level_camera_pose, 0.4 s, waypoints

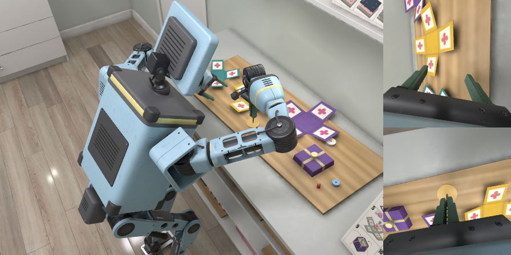R 164 1123 1206, 1 100 1, -55 0 84, 4. L 28 1185 1447, 70 70 13, -69 71 -14, 86. Base. Camera 1267, -6 70 71, 100 8 0
R541781552501600501445500584004 L507796612570570513431571486086 B500500500

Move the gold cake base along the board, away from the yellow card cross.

R553782531501600500445500584005 L507796612570570514431571487081
